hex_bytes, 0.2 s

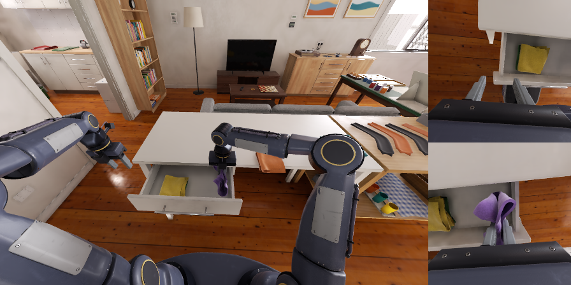R 37 542 403, 2 100 0, 100 -2 -5, 11. L -384 466 381, 9 99 10, 99 -9 -5, 56. Base. Camera 1427, 0 66 75, 100 0 0

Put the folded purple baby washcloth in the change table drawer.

8078018AE7EB81880FF008008008008008008007E8800800800
